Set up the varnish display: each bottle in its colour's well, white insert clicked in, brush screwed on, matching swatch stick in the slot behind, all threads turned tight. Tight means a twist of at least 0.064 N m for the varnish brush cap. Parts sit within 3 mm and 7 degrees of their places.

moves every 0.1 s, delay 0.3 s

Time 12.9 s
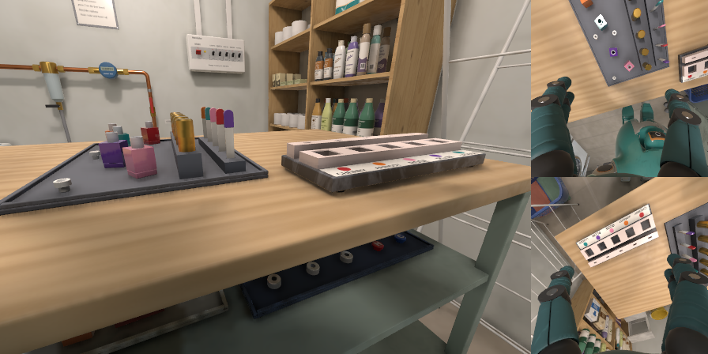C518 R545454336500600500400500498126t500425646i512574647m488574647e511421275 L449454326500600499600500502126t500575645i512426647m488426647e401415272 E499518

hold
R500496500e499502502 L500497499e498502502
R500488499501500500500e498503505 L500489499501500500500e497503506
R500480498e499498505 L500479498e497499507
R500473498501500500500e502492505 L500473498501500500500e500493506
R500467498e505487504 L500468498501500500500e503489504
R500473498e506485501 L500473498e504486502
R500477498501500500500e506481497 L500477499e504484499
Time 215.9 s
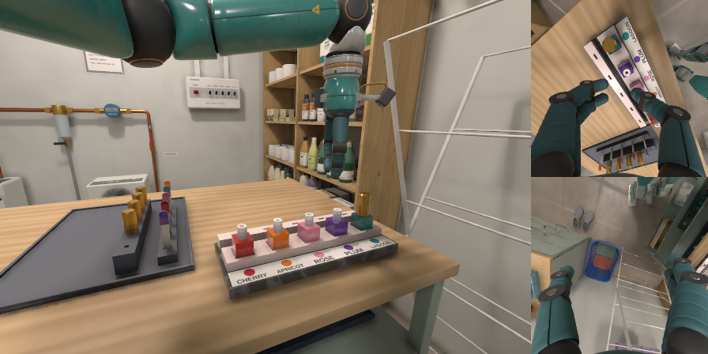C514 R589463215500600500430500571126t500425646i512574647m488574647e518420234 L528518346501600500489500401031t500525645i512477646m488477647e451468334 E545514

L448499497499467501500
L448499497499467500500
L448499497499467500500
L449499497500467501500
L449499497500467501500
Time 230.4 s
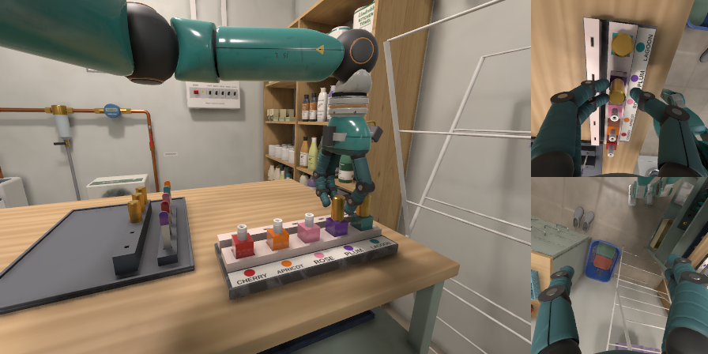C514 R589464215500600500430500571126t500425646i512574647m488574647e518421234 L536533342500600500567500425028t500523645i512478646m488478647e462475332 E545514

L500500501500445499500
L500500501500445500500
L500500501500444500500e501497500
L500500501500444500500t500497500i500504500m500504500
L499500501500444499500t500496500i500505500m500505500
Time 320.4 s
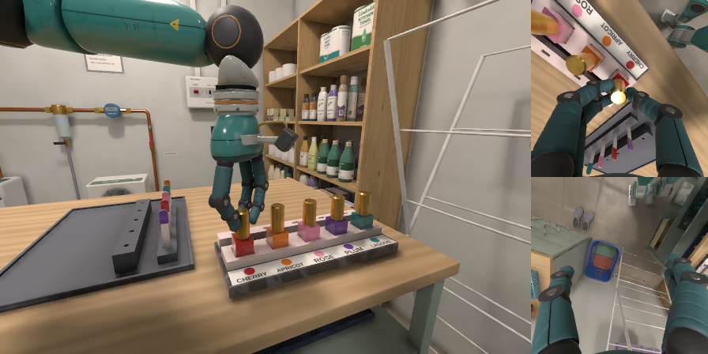C514 R589463215500600500430500571126t500425646i512574647m488574647e518420234 L493533325500600500435500424012t500516645i512485646m488487646e419464329 E545514

L499501500500533500500
L499500500500512500500
L500500500t500490496i500508497m500507497
L500500500500500500500t500492497i500506498m500506498
Lt500494498i500505499m500504499
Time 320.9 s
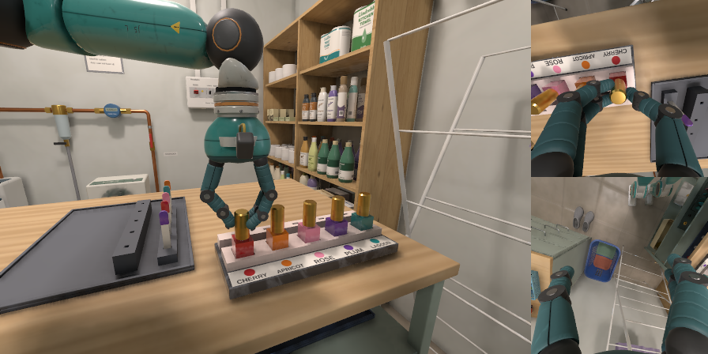C514 R589464215500600500430500571126t500425646i512574647m488574647e518421234 L493534326500600500401500485012t500516645i512485646m488487646e419464329 E545514

L500500500500499500500t500498499i500502499m500502499
L500500500500498500500t500501500i500499500m500499500
L500500500500497500500t500502500i500498500m500498500
L500500500500495500500t500503500i500497500m500497500
L500500500500489500500t500504500i500496500m500496500
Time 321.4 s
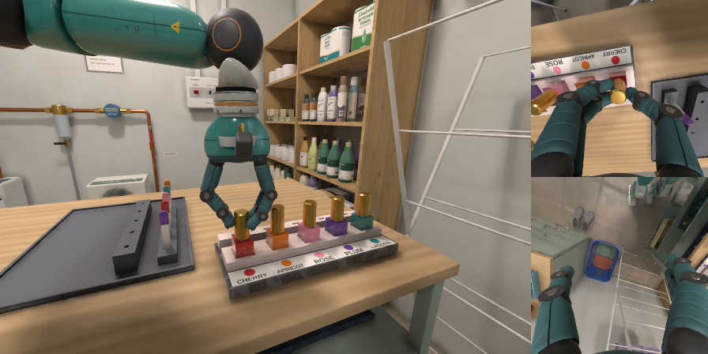C514 R589463215500600500430500571126t500425646i512574647m488574647e518421234 L493534326500600500401500483015t500517645i512484647m488485647e419464329 E545514

L500501499500481500500t500505500i500495500m500493500
L500500499500466500500i500497500m500495500
L501500499500452500500i500498500
L501500499500445499500e501497500
L501500500500444499500
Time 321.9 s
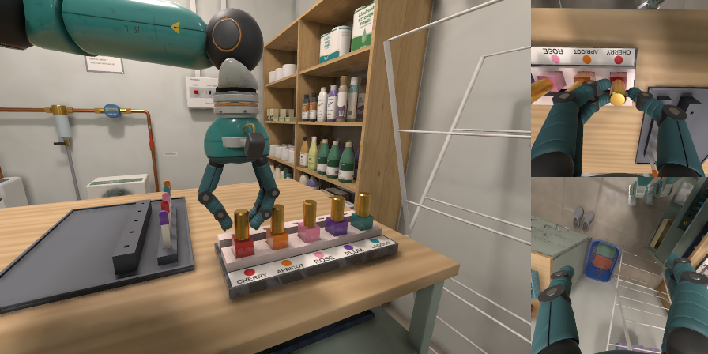C514 R589463215500600500430500571126t500425646i512574647m488574647e518421234 L493534326500600500411500454026t500522646i512479647m488479647e419464329 E545514

L501500500500444500500
L501499500500444500500
L501500500500445499500
L501500500500444499500
L501500500500444500500e502498500
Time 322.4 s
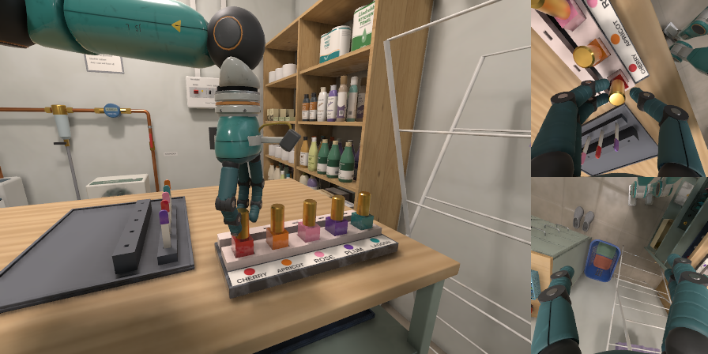C514 R589463215500600500430500571126t500425646i512574647m488574647e518420234 L493534325500600500493500400028t500523645i512478647m488478647e419464329 E545514

L501500501500444500500
L501500501500444499500
L500502500499444499500
L500500501500444500500
L500499501500444500500e501496500
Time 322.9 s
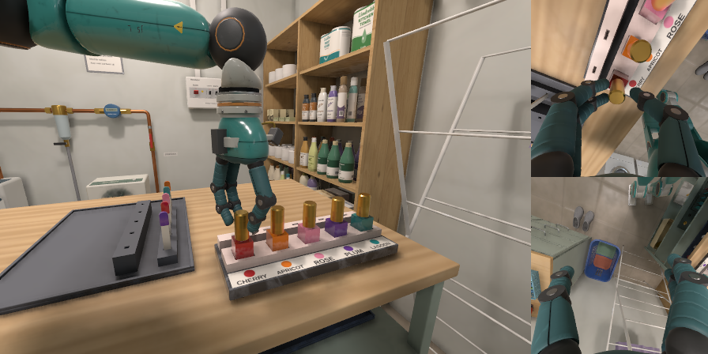C514 R589464215500600500430500571126t500425646i512574647m488574647e518421234 L494534325500600500582500443028t500523645i512478647m488478647e420464329 E545514

L500500501500444500500
L500500501500444499500
L500500501500444499500
L499500501500444500500
L499500501499445500500
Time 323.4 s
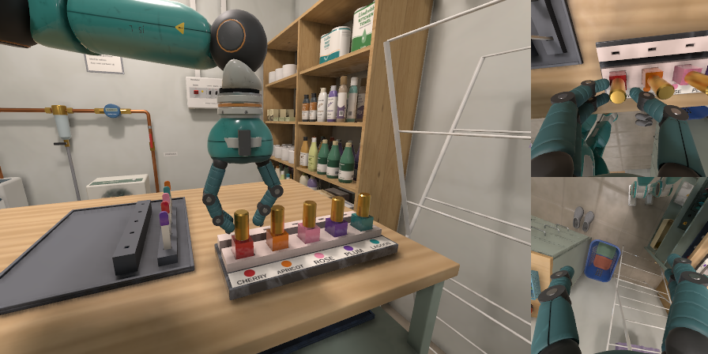C514 R589464215500600500430500571126t500425646i512574647m488574647e518421234 L494534326500600500586500551028t500523645i512478647m488478647e420464329 E545514

L499500500500444499500
L499500500500444500500e499496500
L499500500500444500500t500496500i500504500m500505500
L500500500500445500500t500495500i500505500
L500499500500448499500t500495500i500505500m500506500
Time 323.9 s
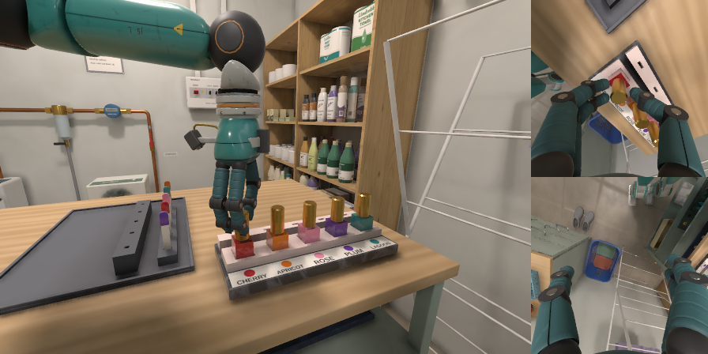C514 R589464215500600500430500571126t500425646i512574647m488574647e518421234 L493534326500600500511500599028t500523645i512478647m488478647e419463329 E545514

L499500500500464499500t500495500i500505500m500506500
L499500500500483500500t500495500i500505500m500506500
Lt500499500i500505500m500506500
Lt500496499i500503499m500504499
L500500500500502500500t500489495i500507497m500508496
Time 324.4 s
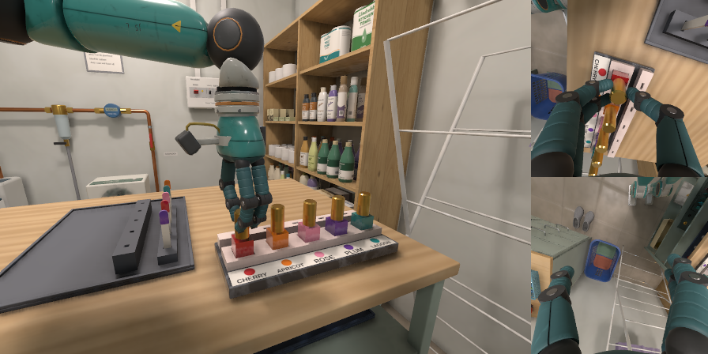C514 R589463215500600500430500571126t500425646i512574647m488574647e518420234 L493534326500600500441500581016t500517646i512484647m488485647e419463329 E545514

L500500500500506500500t500481492i500512495m500513494
L500500500500525500500t500479490i500513494m500514493
L501500500500545500500i500514494m500514494
L501501500500554500500t500481491m500515494
L501500500500557501500i500515494e502497500
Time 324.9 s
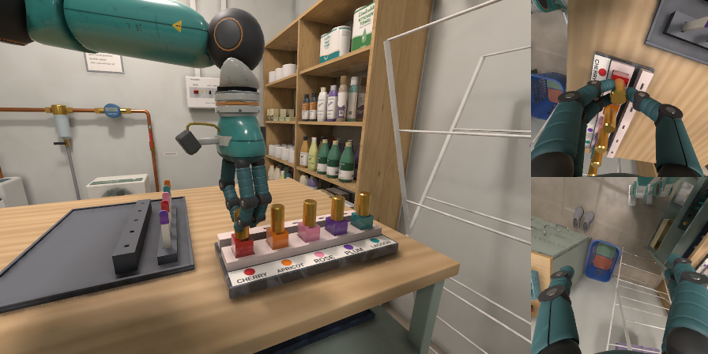C514 R589463215500600500430500571126t500425646i512574647m488574647e518420234 L493534326500600500454500589012t500516645i512486647m488487647e419463329 E545514

L501500500500557501500
L501500500500557500500
L501501500500557500500
L501500500501557500500
L501500499501557500500
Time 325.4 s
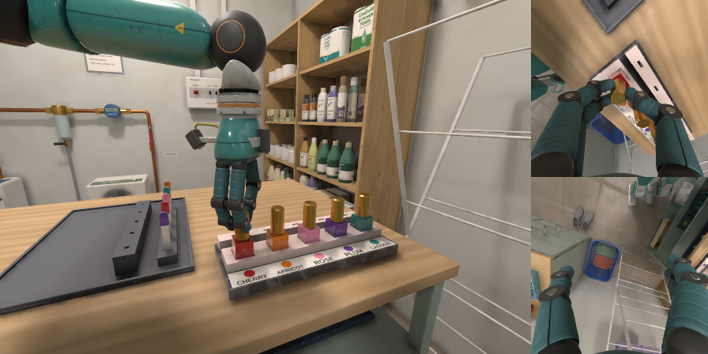C514 R589464215500600500430500571126t500425646i512574647m488574647e518421234 L494534326500600499561501579012t500515645i512486646m488487646e420464329 E545514

L501500498500557500500
L501500499500557500500
L500500499500557500500e500498500
L500500499500557500500
L500500499500557500500
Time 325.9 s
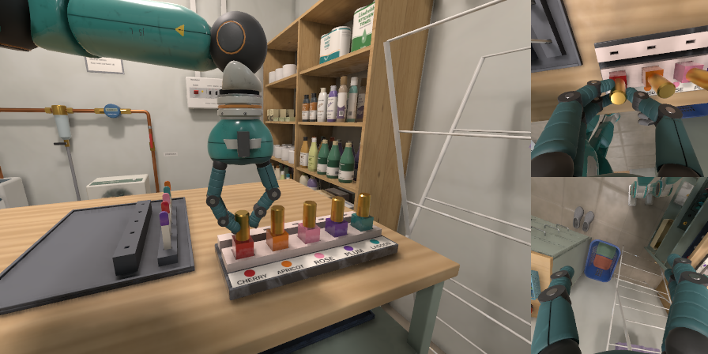C514 R589464215500600500430500571126t500425646i512574647m488574647e518421234 L494534326500600500599500486012t500515645i512486646m488487646e420465329 E545514

L499499499500557500500
L499499499500557500500
L499500499500557500500
L499500499500557500500e500498499
L499500499500557501500
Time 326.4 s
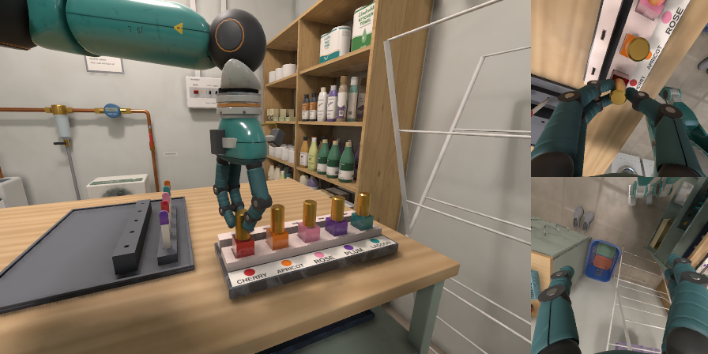C514 R589463215500600500430500571126t500425646i512574647m488574647e518420234 L494534325500600500547500411012t500515645i512486646m488487646e420464329 E545514

L499500500500557501500
L499500500500557500500
L500500500500553500500t500482492i500518493m500509496
L500500499500534500500i500521492m500505498
hold
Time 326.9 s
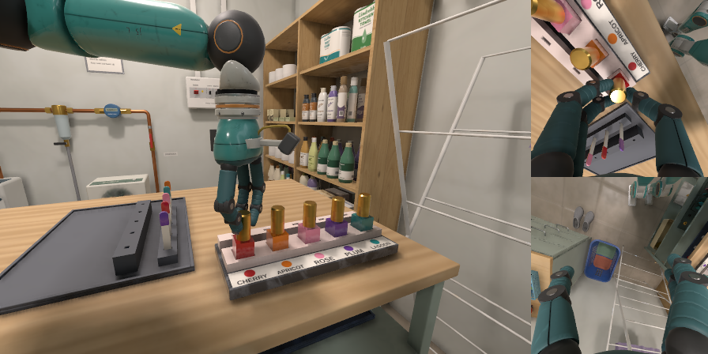C514 R589464215500600500430500571126t500425646i512574647m488574647e518421234 L493534326500600500447500415009t500514645i512483647m488493645e419465329 E545514

Li500523490m500501499
hold
Lt500487495i500518493m500501500
Lt500496498i500506498m500501500
Lt500501500i500499500m500499500
Lt500502500i500498500m500498500
L501500500500501500500t500503500i500497500m500496500
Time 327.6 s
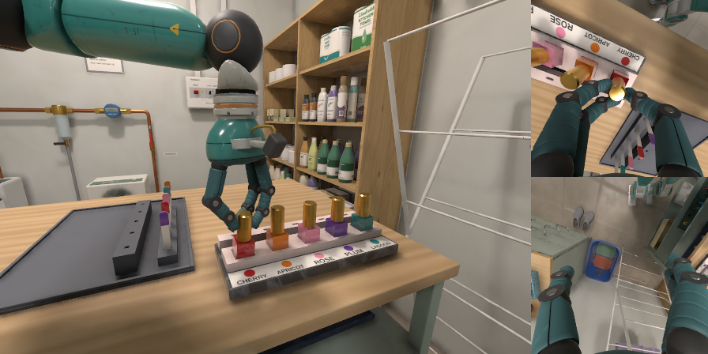C514 R589464215500600500430500571126t500425646i512574647m488574647e518421234 L493534326500600500425500434008t500513645i512482647m488495644e419465329 E545514

Lt500504500i500497500m500495500
Lt500509500i500494499m500483502
L500500500t500507501i500496499m500480503
Li500499499m500482502
Li500502499m500494501
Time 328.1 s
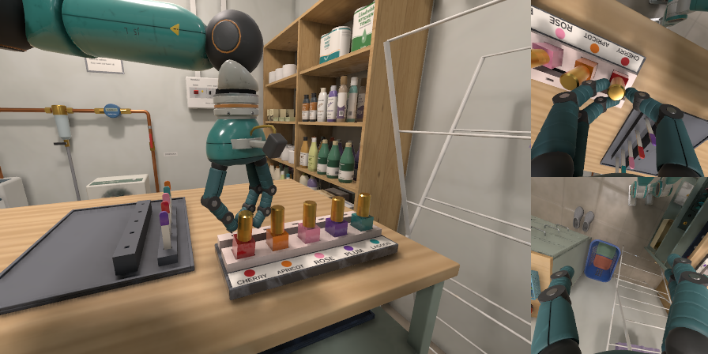C514 R589464215500600500430500571126t500425646i512574647m488574647e518421234 L493534325500600500424500435015t500517645i512477648m488492644e419465329 E545514

Lt500501500i500502500m500500501
hold
Lm500502500
hold
hold
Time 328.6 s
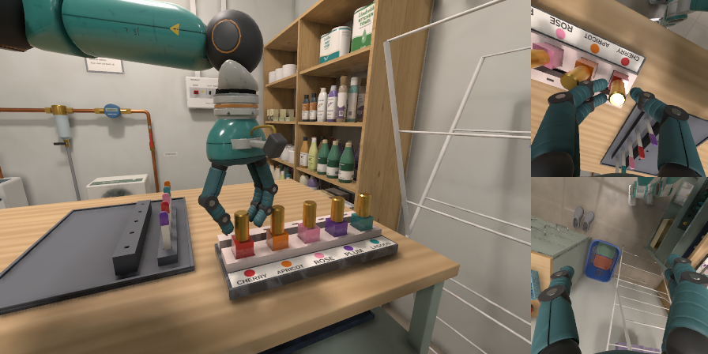C514 R589464215500600500430500571126t500425646i512574647m488574647e518421234 L493534325500600500424500435031t500524645i512476646m488476647e419465329 E545514

L499488500500499500500
L498477500500497500500t500496500i500504500m500504500
L495474501500491500500t500495500i500505500m500505500
L491478502499485500500i500505500
L489484503499481500500t500495500i500505500m500505500
L488491503500481500500t500498500i500502500m500501500
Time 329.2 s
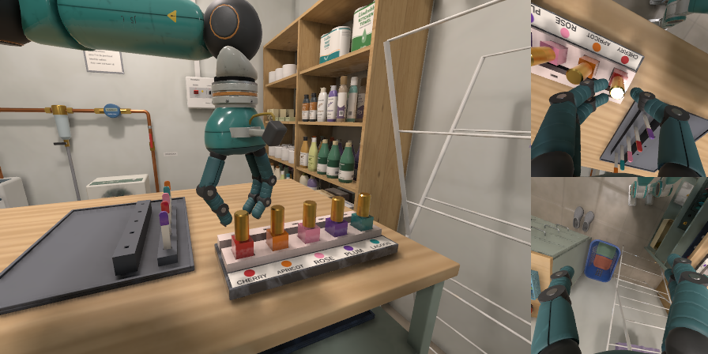C514 R589464215500600500430500571126t500425646i512574647m488574647e518421234 L492527325500600500428500431025t500521645i512479647m488479646e417461328 E545514

L488495503500481500500t500492497i500506498m500506498
L488497503500481500500t500498499i500503499m500502499
L489498502500481500500t500492497i500507498m500507498
L489499502500481500500t500500501i500501500m500500501
L488500503500481500500t500494498i500505499m500505499
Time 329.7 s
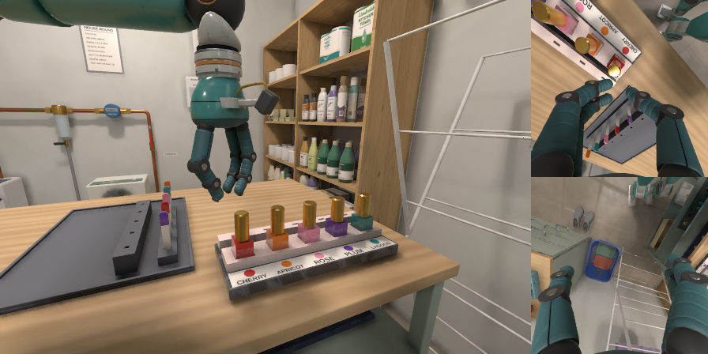C514 R589464215500600500430500571126t500425646i512574647m488574647e518421234 L486522327500600500453500412013t500515644i512485646m488485646e411457324 E545514

L488500503499481500500t500504502i500497501m500498501
L488500503499481500500t500504502m500498501
L488500503500481500500
L488500503500481500500i500498501
L488500503500481500500
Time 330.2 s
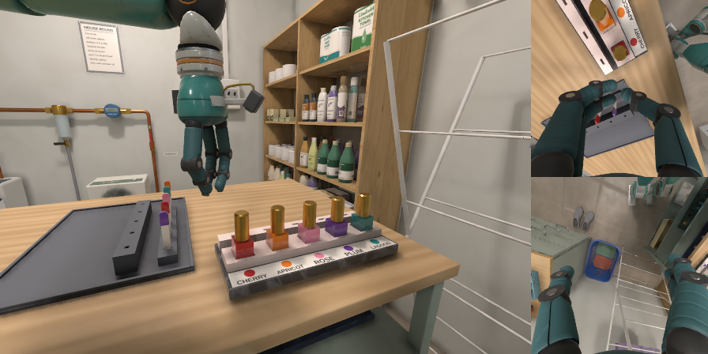C514 R589464215500600500430500571126t500425646i512574647m488574647e518421234 L480521328500600499487499401007t500512644i512488645m488488645e405454320 E545514

L488500502500481500500
L488500502500481500500
L488500503500481500500
L488500503500481500500
L489500502500481500500
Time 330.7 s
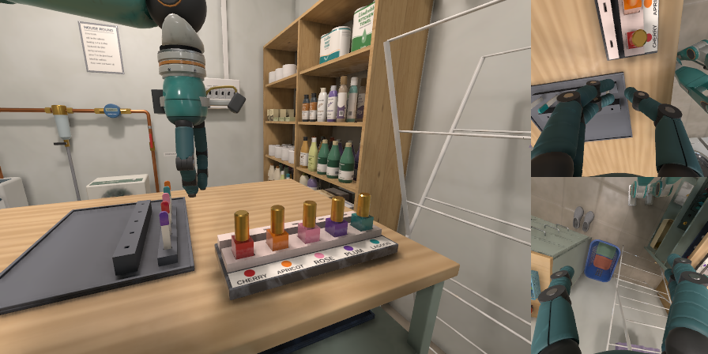C514 R589464215500600500430500571126t500425646i512574647m488574647e518421234 L473521330501600500526499404013t500516645i512485647m488485646e400451316 E545514

L489500502500481500500
L488500503500481500500
L488500503500481500500
L488501503500480500500
L488503503499481500500
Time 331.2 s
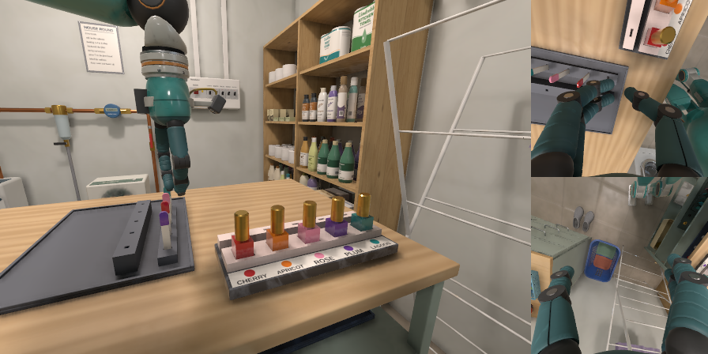C514 R589464215500600500430500571126t500425646i512574647m488574647e518421234 L468522331501600500556499417013t500516645i512485647m488485646e396448312 E545514

L488507503499481500500
L489512502500483500500
L493516501500489500500
L497516501500495500500
L499511501
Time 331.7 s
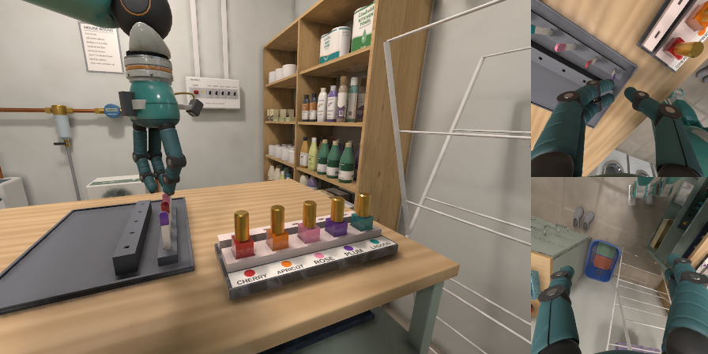C514 R589464215500600500430500571126t500425646i512574647m488574647e518421234 L461524333501600499581499442013t500516645i512485647m488485646e393445308 E545514

hold
hold
hold
L499509499501501500500
L498517499
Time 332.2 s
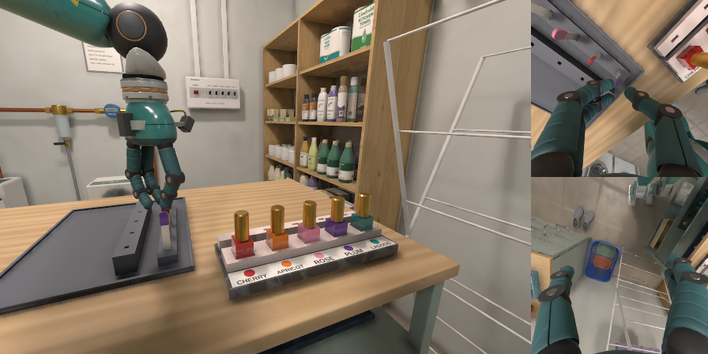C514 R589464215500600500430500571126t500425646i512574647m488574647e518421234 L460529333501600499585499448013t500516645i512485647m488485646e393446308 E545514

L499519499
L500515500
L500509500
L500503500501500500500
hold
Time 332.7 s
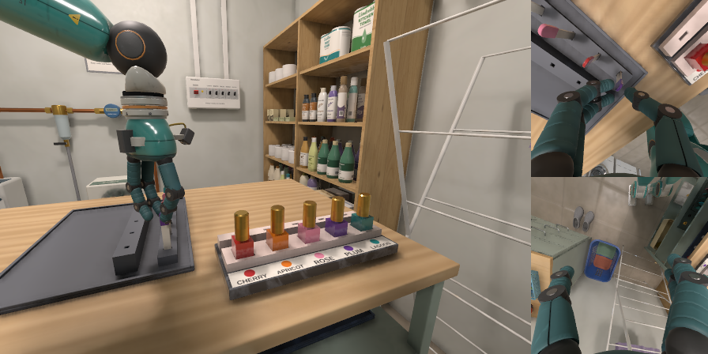C514 R589464215500600500430500571126t500425646i512574647m488574647e518421234 L460536333500600499585499447013t500516645i512485647m488485646e394448310 E545514

Lt500496500i500504500m500504500
Lt500495500i500505500
Lt500495500i500505500m500505500
Lt500495500i500505500m500505500
Lt500495500i500505500m500505500
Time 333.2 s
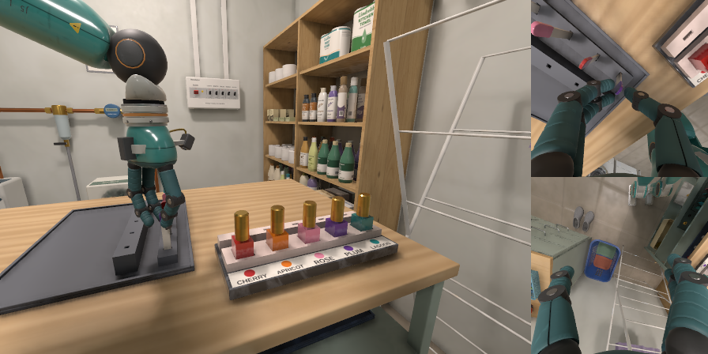C514 R589464215500600500430500571126t500425646i512574647m488574647e518421234 L460537333500600500585500447008t500513646i512487647m488488647e394448310 E545514

Lt500495500i500505500m500505500
L500499500t500499500i500501500m500501500
L500494500t500496498i500503498m500502499
L500488500t500494497i500506497m500504498
L500484500t500494497
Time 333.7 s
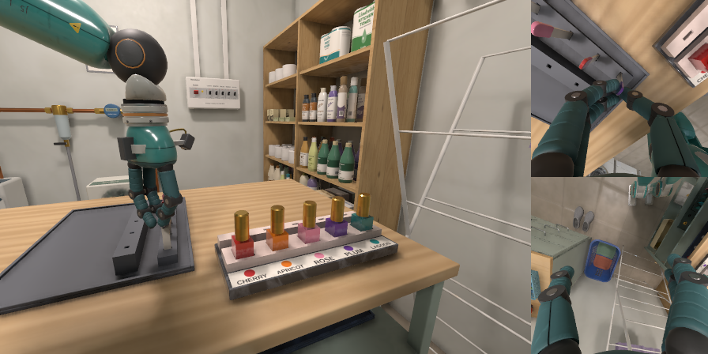C514 R589464215500600500430500571126t500425646i512574647m488574647e518421234 L459537333500600500585500447000t500507646i512492647m488494647e394448310 E545514

L500483500i500506498
L500484500t500495498m500503499
L500486500
L500492500
hold
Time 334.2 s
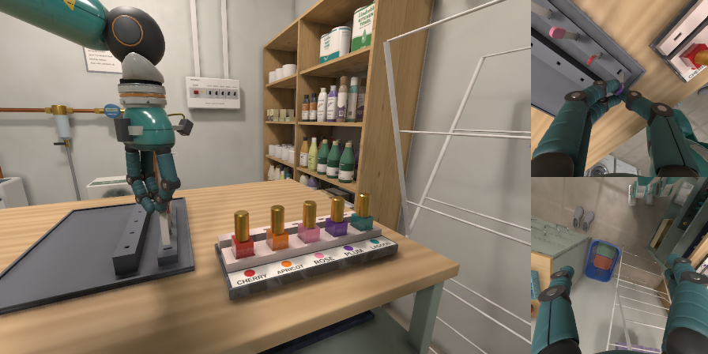C514 R589464215500600500430500571126t500425646i512574647m488574647e518421234 L459529333501600501585500447000t500506645i512493647m488496645e393445308 E545514

hold
L505493501
L513487503500499501500
L527489507499498503500
L540496511499498504500
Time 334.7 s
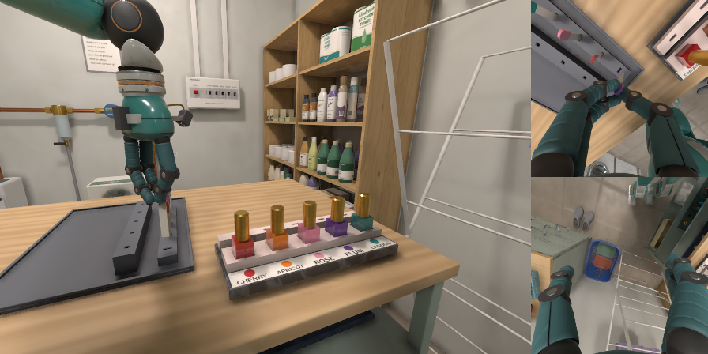C514 R589464215500600500430500571126t500425646i512574647m488574647e518421234 L461525333500600501585500447000t500506645i512493647m488496645e393445307 E545514

L548500513499498505500
L550501513500498506500
L550501512500498506500
L549500512500498505500e557521524
L550500513500498505500
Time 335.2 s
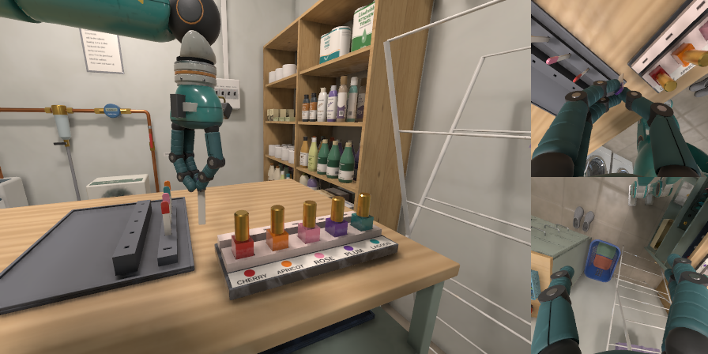C514 R589464215500600500430500571126t500425646i512574647m488574647e518421234 L483523339491600499586507450000t500506645i512493647m488496645e411460325 E545514

L549500513500498505500
L549501512500498505500
L549501512500499505500e561502501
L550500513501499505500e563495496
L549499513501498505500i500507497e563491491
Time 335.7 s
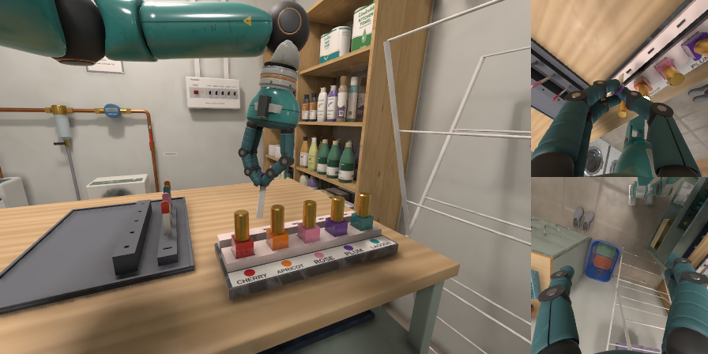C514 R589464215500600500430500571126t500425646i512574647m488574647e518421234 L507523345483598497587514453000t500506645i512493647m488496645e443469334 E545514

L546502512501498505500e563494486
L541502512501499504500e559498481
L528506508501500503500
L513512504501500501500
L504511502
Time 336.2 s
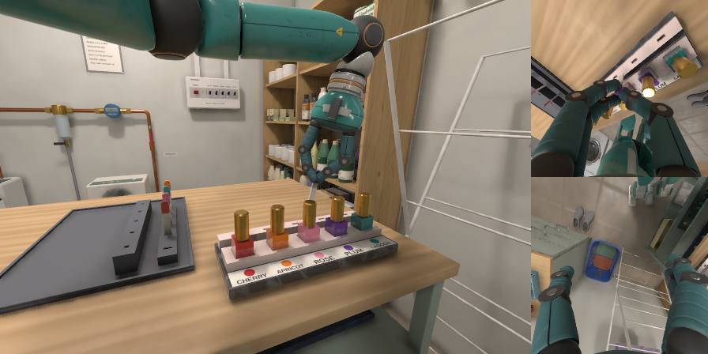C514 R589463215500600500430500571126t500425646i512574647m488574647e518420234 L533523352472596497587523456000t500506645i512493647m488496645e477467328 E545514

hold
hold
hold
L500502502
L499503504
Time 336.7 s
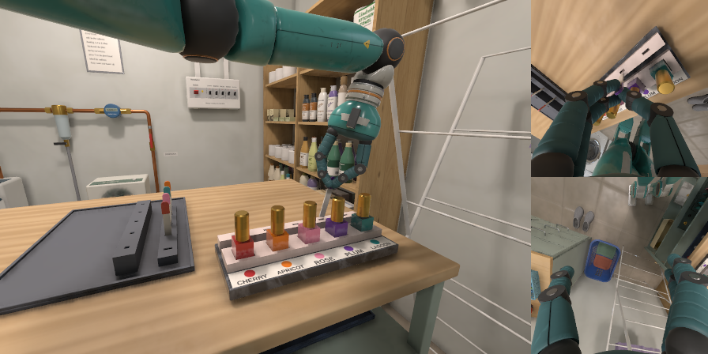C514 R589464215500600500430500571126t500425646i512574647m488574647e518421234 L535526352472596498586524456000t500506645i512493647m488496645e482469325 E545514

L499504503
L500504501
L502504500
L502502501
L501501501501500498500
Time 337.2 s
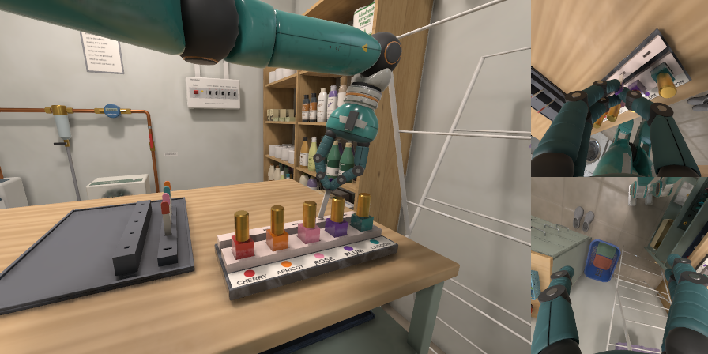C514 R589464215500600500430500571126t500425646i512574647m488574647e518421234 L535528353472596498587524456000t500506645i512493647m488496645e483470325 E545514

L500501500502500496500
L496501499503500494500
L494501498503500492500
L495500499502500494500
hold
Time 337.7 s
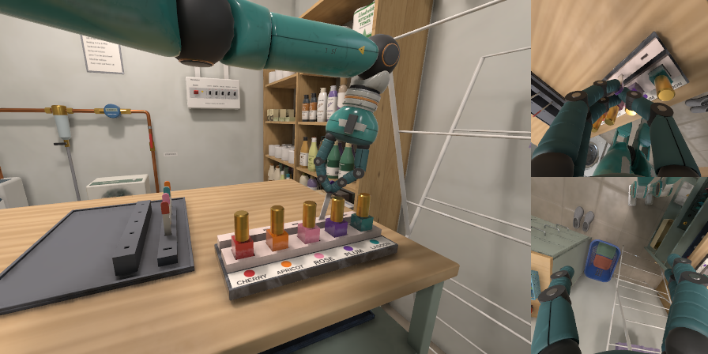C514 R589464215500600500430500571126t500425646i512574647m488574647e518421234 L535529353479598501588520457000t500506645i512493647m488496645e478470327 E545514

L501500500
hold
L499501500500500499500
L496501499501500495500
L492502497503500492500
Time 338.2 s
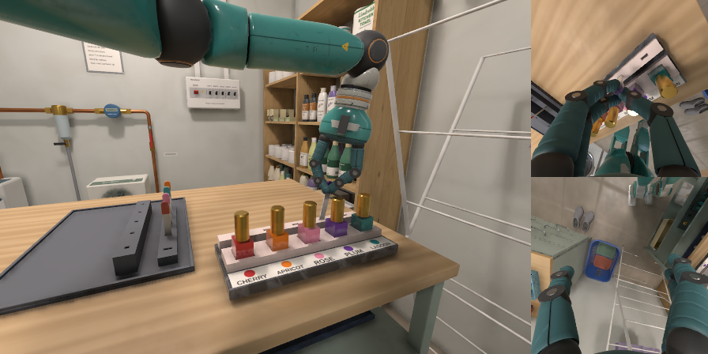C514 R589464215500600500430500571126t500425646i512574647m488574647e518421234 L534529353482598502589517457000t500506645i512493647m488496645e473470329 E545514

L491504497504500490500
L493504497503500491500
L496506498501500495500
L499508499
L500507500
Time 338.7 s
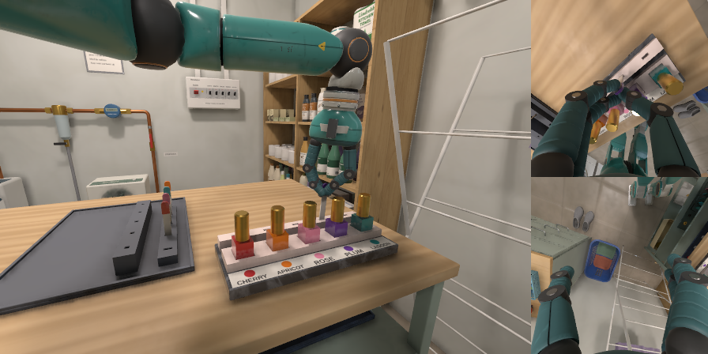C514 R589464215500600500430500571126t500425646i512574647m488574647e518421234 L531531352495600507590507458000t500506645i512493647m488496645e461470333 E545514

hold
hold
Lt500496499i500505498m500502499
Lt500499500i500502500m500501500
Lt500501500i500499500m500499500
Lt500502500i500498500m500498500
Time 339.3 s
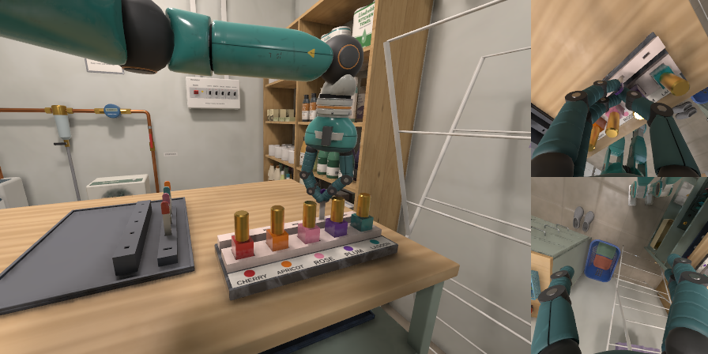C514 R589464215500600500430500571126t500425646i512574647m488574647e518421234 L531533352497600507590506457000t500506645i512493646m488496645e459471333 E545514

Lt500504500i500497500m500496500
Lt500505500i500496500m500495500
Lt500508500i500493500m500492501
Li500495500m500493501
hold
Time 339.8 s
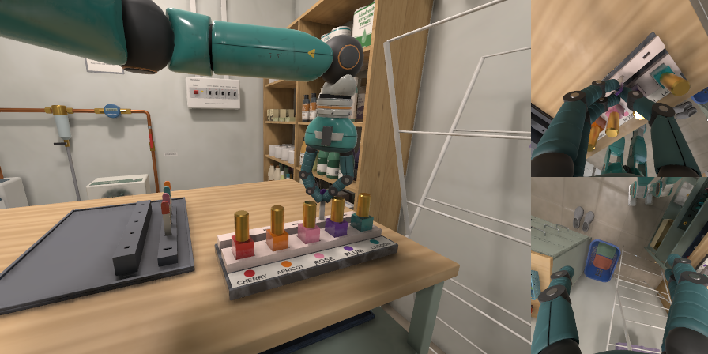C514 R589464215500600500430500571126t500425646i512574647m488574647e518421234 L531533352497600507590506457003t500510645i512489647m488492646e459471333 E545514

Lm500497500
Lm500498500
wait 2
L499489500
L496478500
L487471499500501499500
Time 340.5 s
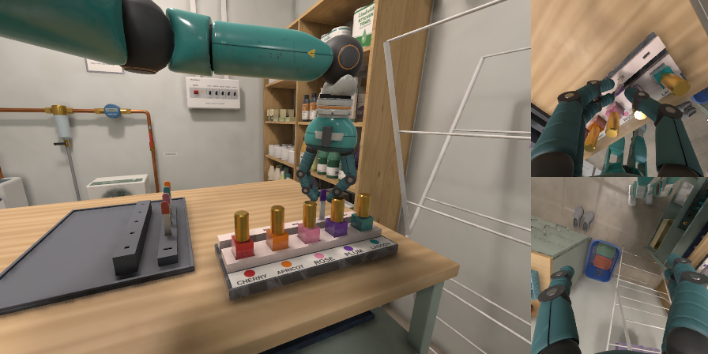C514 R589464215500600500430500571126t500425646i512574647m488574647e518421234 L531533352497600507590506457013t500516645i512485647m488485646e459471333 E545514

L476473497
L464481497499501500500
L455491496498502500500
L449498495498502500500
L448500495498502500500
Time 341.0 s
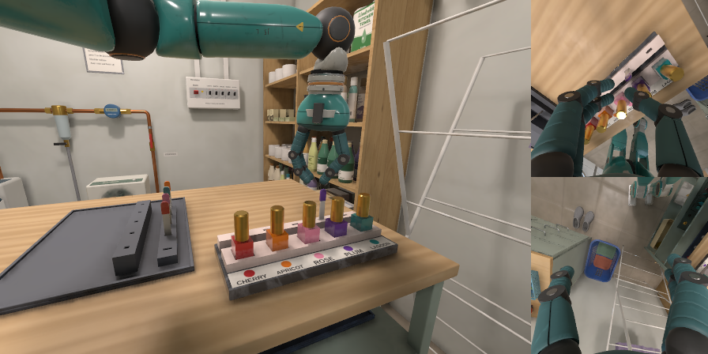C514 R589464215500600500430500571126t500425646i512574647m488574647e518421234 L521521351498600507590505456014t500516645i512485647m488485646e449465333 E545514

L448500496498502499500
L449500495498502499500
L448500495498502500500
L448499496498502500500
L448499496498502500500
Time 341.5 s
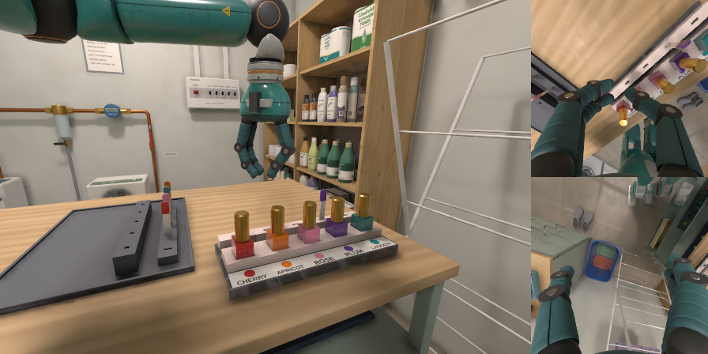C514 R589464215500600500430500571126t500425646i512574647m488574647e518421234 L494520348499600504588502453014t500516645i512485647m488485646e421460329 E545514

L448500495498502500500
L450502495498503500500
L453504496
L464511497499501500500
L477518498499501500500
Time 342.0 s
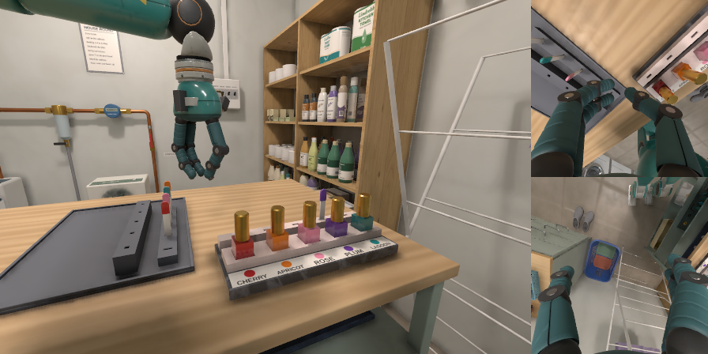C514 R589464215500600500430500571126t500425646i512574647m488574647e518421234 L469520346500600501586500450014t500516645i512485647m488485646e399450315 E545514

L489521499
L496517500
L499510500
hold
hold
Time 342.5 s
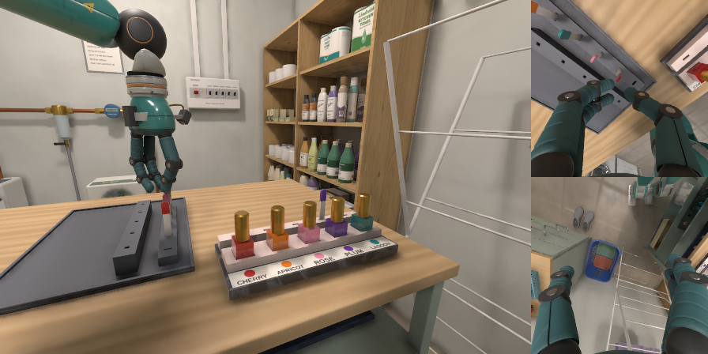C514 R589464215500600500430500571126t500425646i512574647m488574647e518421234 L455529345501600499585499448014t500516645i512485647m488485646e393447309 E545514

hold
L501509501
L501517501
L501518500
L500514500
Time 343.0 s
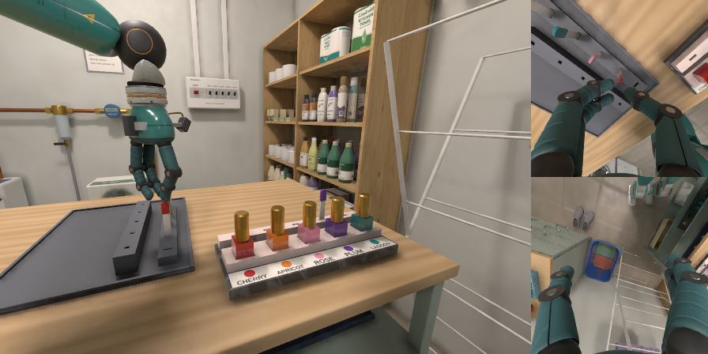C514 R589464215500600500430500571126t500425646i512574647m488574647e518421234 L455531345500600500585499448014t500516645i512485647m488485646e394447309 E545514

L500508500
hold
hold
L500500500t500496500i500505500m500504500
Li500506500m500505500
